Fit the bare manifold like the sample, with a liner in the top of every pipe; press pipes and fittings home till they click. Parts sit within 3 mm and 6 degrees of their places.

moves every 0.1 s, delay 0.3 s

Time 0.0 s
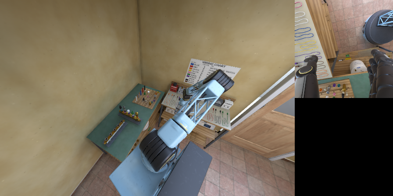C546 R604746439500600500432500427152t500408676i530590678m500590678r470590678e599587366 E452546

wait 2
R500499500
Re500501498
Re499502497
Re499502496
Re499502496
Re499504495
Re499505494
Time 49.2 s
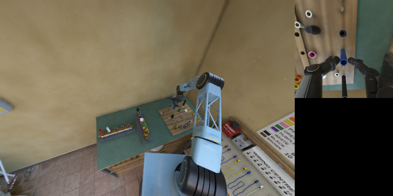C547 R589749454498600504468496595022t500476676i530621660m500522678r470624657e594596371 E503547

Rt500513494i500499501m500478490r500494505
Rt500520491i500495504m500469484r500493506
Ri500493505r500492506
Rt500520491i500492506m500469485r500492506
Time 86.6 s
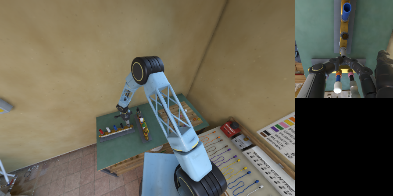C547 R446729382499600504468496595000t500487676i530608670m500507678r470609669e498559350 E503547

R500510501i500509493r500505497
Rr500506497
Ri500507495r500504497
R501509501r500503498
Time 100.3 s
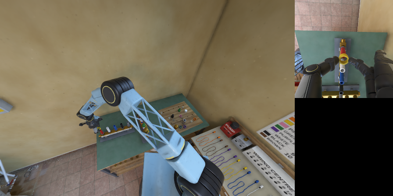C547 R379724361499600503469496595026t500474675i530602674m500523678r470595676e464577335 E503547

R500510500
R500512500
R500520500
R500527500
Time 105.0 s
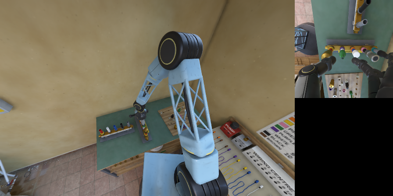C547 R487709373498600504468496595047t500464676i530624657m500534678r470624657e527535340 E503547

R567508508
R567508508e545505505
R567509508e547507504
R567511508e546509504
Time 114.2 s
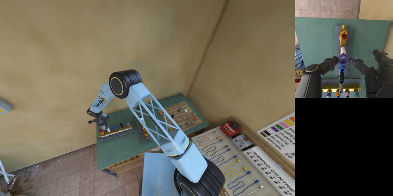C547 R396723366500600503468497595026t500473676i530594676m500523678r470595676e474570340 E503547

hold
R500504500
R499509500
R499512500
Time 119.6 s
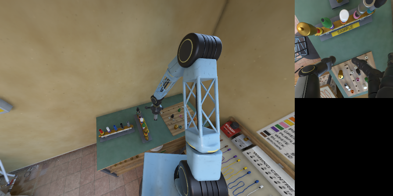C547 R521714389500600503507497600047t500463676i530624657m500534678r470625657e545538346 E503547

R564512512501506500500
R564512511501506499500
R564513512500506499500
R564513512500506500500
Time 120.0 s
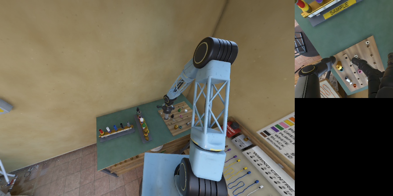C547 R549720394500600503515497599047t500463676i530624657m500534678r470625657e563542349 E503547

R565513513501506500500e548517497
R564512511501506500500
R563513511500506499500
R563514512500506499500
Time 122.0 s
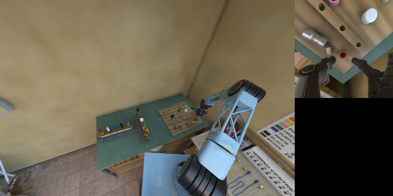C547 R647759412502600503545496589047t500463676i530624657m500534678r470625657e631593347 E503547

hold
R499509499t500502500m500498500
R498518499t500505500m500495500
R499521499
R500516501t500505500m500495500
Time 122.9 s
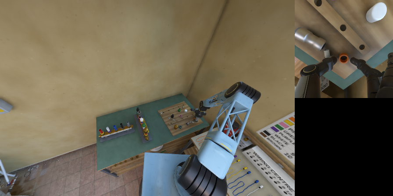C547 R646767412501600503545497589038t500468676i530624657m500529678r470625657e631599350 E503547

Rt500505500m500499500
Rt500502499i500499501m500496498
Rt500505498i500495505m500492497r500497503
Rt500507498i500493506m500487496r500492506
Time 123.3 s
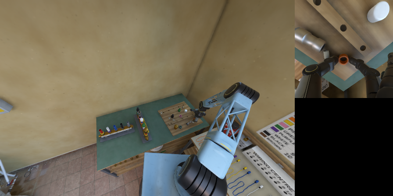C547 R646768412501600503545497589029t500472676i530624657m500524678r470625657e630600350 E503547

Rt500507498i500493506m500489497r500492507
Rt500508498i500492506m500489497r500492506
R500498500i500492506r500492506
R499488500i500492506r500492506
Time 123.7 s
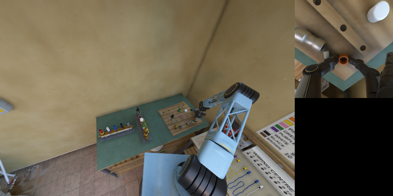C547 R646768412501600503545497589027t500473676i530621660m500523677r470622660e630600350 E503547

R495475499i500492505r500492505
R484461497500499500500i500492505r500492505e493463492
R470454495500497500500
R459457492500496500500i500493504r500494503
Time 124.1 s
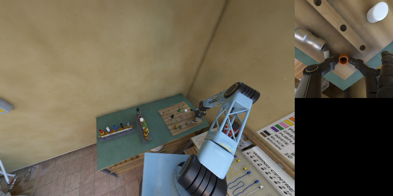C547 R646766411502600503545496589027t500473676i530612667m500523678r470612667e630598349 E503547

R450463491499495500500
R445470490499495501500r500495502
R444474490499495501500i500497501r500495502
R443478489499494500500r500495502
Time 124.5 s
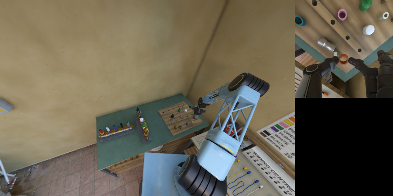C547 R635749410502600504542495591027t500473676i530604672m500523678r470604672e623580348 E503547

R441480489499494500500i500497501r500496502e464473504
R439482490499494501500i500496501
R440483489499494501500
R439485489499494500500
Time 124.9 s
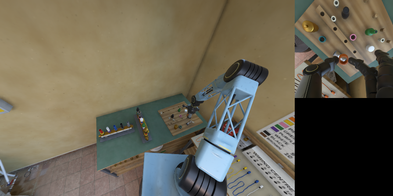C547 R611737406502600504534495594027t500473676i530598675m500523678r470597675e608564349 E503547

R438487489499494500500
R438487489499494500500
R440487489500494501500
R440488489500494501500e462486499
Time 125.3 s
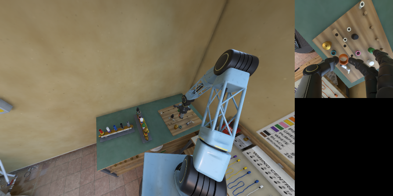C547 R585729401501600504526496597027t500473676i530594676m500523678r470595676e590554351 E503547

R439488489499494500500e462488498
R439487490499494500500
R439487489500494500500
R439487489500494500500
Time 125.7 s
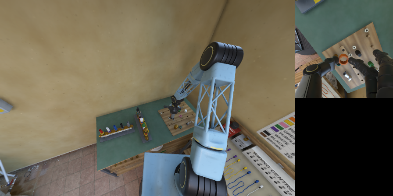C547 R559724397501600504517496598027t500473676i530594676m500523678r470595676e571547352 E503547

R439487489499494501500
R440488489499494501500
R440487489500495500500
R439487489500494500500e468494491
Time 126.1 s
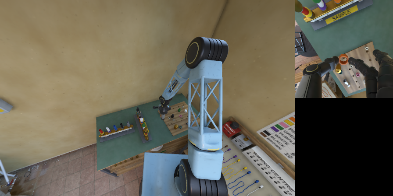C547 R533718392501600504508496600027t500473676i530594676m500523678r470595676e552541350 E503547

R438488489500494500500e473497493
R440488490500494501500e473498493
R440488489499494501500e471499492
R438489488499494501500e471501493
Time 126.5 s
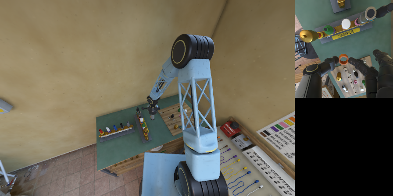C547 R507713388500600504500496600027t500473676i530594676m500523678r470595676e538538346 E503547

R438490489500494500500e472503494
R439491490500494500500
R439493489500494501500
R439495488500494501500
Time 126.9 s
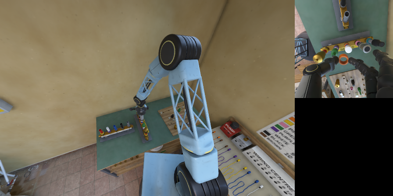C547 R481708383500600503491497600027t500473676i530594676m500523678r470595676e525538342 E503547

R438497488500494501500
R438501489500494500500
R439505489500494500500e466520501
R440512490501494501500e465524503
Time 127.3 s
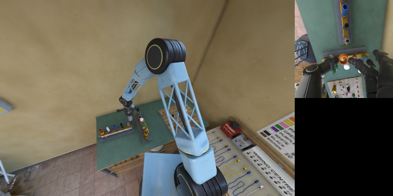C547 R454705378499600503482497598027t500473676i530594676m500523678r470595676e512541340 E503547

R444519490501494501500e463528503
R455528491500495501500e465532505
R468534494500497501500e470532505
R483531498e479525505
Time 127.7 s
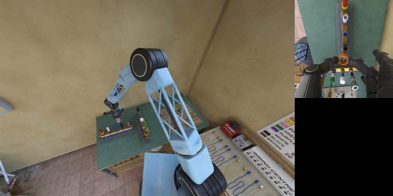C547 R428707374499600503474497596027t500473676i530594676m500523678r470595676e497549341 E503547

R494523499e487517503
R500512500501500501500e495507502
Re499502500
hold
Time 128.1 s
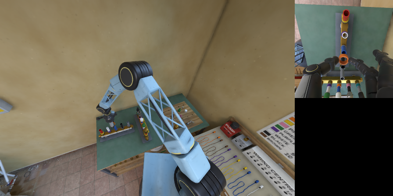C547 R413720371499600503469497595027t500473676i530594676m500523678r470595676e485562343 E503547

hold
hold
hold
R500505500
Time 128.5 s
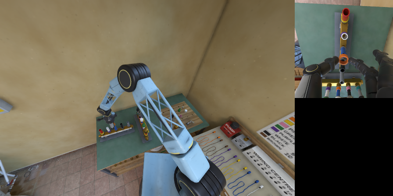C547 R413723371499600503469496595027t500473676i530594676m500523678r470595676e483564343 E503547

R501510501
R501511501
R500509501
R500509500
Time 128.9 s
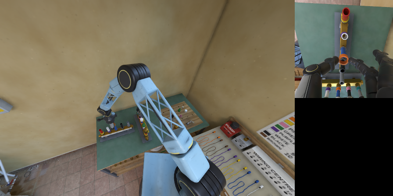C547 R413724371499600503469496595027t500473676i530594676m500523678r470595676e483564344 E503547

R500513500
R500521500
R500528500
R500531500
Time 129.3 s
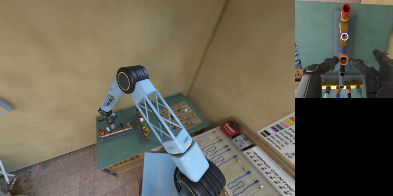C547 R413729371498600503469496595027t500473676i530594676m500523678r470595676e481567345 E503547

R500531500
R500525500e492518504
R500516500e495513503
R501507500e497506501
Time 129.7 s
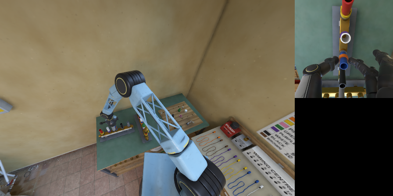C547 R413741371499600503469497595027t500473676i530594676m500523678r470595676e477575346 E503547

R501502500e499502500
hold
hold
Rt500506498m500492497
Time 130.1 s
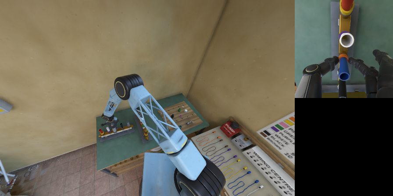C547 R413747372499600503469496595027t500473676i530594676m500523678r470595676e475581347 E503547

R500499499t500502499m500497499
Rt500499500m500501500
hold
R501499500t500499500
R501495500t500499500m500501500
R501482500t500497500i500502499m500503500r500502499
R502468501t500492500i500511495m500508500r500511494
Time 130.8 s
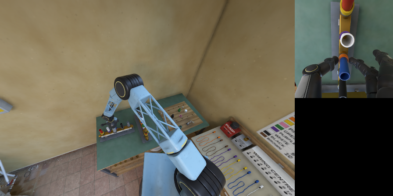C547 R413747371498600503469496595029t500472676i530594676m500525678r470595676e475581347 E503547

R508453503500502500500t500492500i500516491m500509500r500517491
R516445504500504499500t500494500i500521488m500506500r500517490e527458494
R526445506500507499500i500519487r500516489
R536451509499509499500t500499500i500514490r500513490
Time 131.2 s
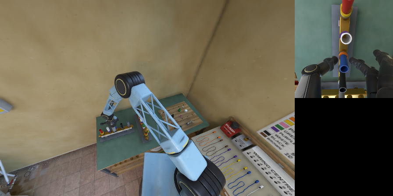C547 R413740371498600504469496595035t500469676i530597675m500528678r470597675e477575346 E503547

R544459512499511500500r500510492
R551468514499513500500i500504497r500506495
R557478515499515499500r500503497
R559485516499516499500i500501499
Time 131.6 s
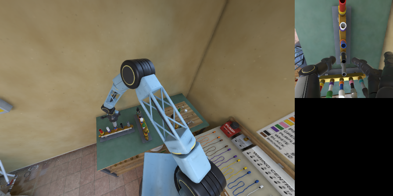C547 R423717374499600504478496597047t500464676i530620661m500534678r470618662e490556343 E503547

R560492517499516500500r500501499e534483502
R561497517499516500500e533488504
R562501517500516499500i500502498e529491505
R561504516500515499500e527494505
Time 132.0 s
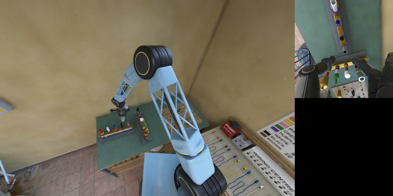C547 R446707380499600504499496600047t500464676i530624658m500534678r470624657e505544340 E503547

R559506517500515500500
R560509517500516500500
R560510516500516499500
R559512516500515499500
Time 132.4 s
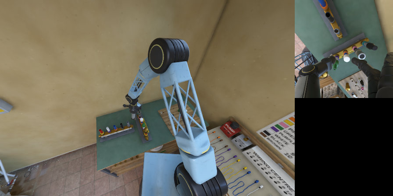C547 R472707387500600504522496597047t500464676i530623659m500534678r470624657e518539342 E503547

R559513516500515500500
R560515516500515500500
R560515516500515500500
R558515516500515500500e531511515
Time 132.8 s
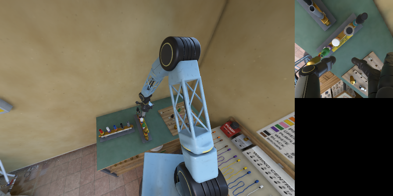C547 R498711394501600504544496590047t500464676i530623659m500534678r470624657e528540345 E503547

R558515516500515499500e532512514
R559515517500516499500e531513513
R559516516500515500500e531514512
R558515516501515500500e532515511
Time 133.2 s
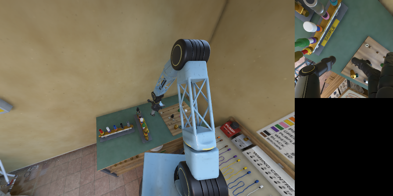C547 R523718401502600503563497578047t500464676i530623659m500534678r470624657e541544352 E503547

R559516516501515500500e532517511
R559517516500515500500e532518510
R558519516500515500500e533521511
R557520516501515499500e533522510
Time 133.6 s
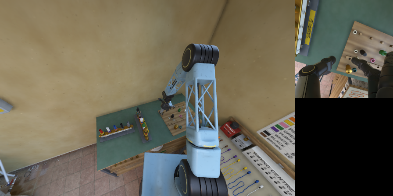C547 R548724408502600502579497561047t500464676i530623659m500534678r470624657e556550357 E503547

R556522515501515499500e532525510
R555525515501514500500e531528510
R553529515501513500500e529532511
R549533514500513500500e527536511
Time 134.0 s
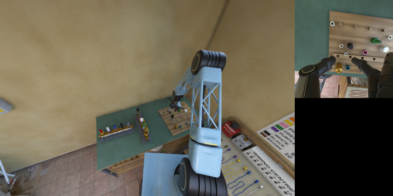C547 R573733415503600501591497542047t500464676i530623659m500534678r470624657e571559361 E503547

R540537511500511499500e524538511
R530537508501508499500e517536511
R517531504
R506523502
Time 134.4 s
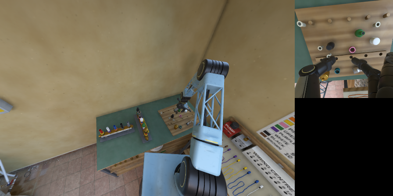C547 R596745421503600500597497522047t500464676i530623659m500534678r470624657e584573366 E503547

R501512500501501499500
hold
hold
hold
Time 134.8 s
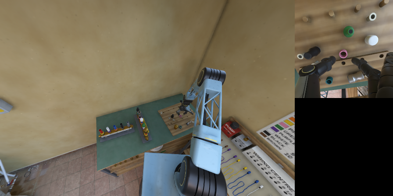C547 R605759423503600500599497515047t500464676i530623659m500534678r470624657e590587370 E503547

hold
R498509501t500502500i500502498m500498500
R498517501t500505500m500495500
R498520500
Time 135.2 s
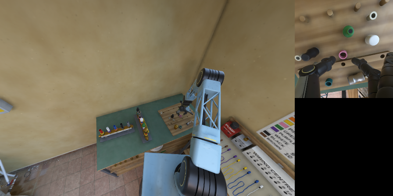C547 R605760423504600501599496514047t500464676i530623659m500534678r470624657e589587370 E503547

R500516500t500505500m500495500
R500509500t500505500m500495500
Rt500505500m500495500
Rt500505500m500495500
